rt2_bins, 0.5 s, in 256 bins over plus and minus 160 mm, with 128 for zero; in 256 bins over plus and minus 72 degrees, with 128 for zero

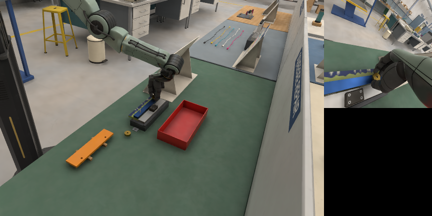R 555 -266 74, 0 0 -100, 2 100 0, 22, tips 20 35 149, 31 76 150, 8 76 150, -13 52 68. Base. Camera 118 -1179 712, 38 72 -57, 91 -41 10

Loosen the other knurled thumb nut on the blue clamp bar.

0 128 128 128 128 128 68 187 128 125 128 128 131 128 128 131 128 128 128 128 128 128 128
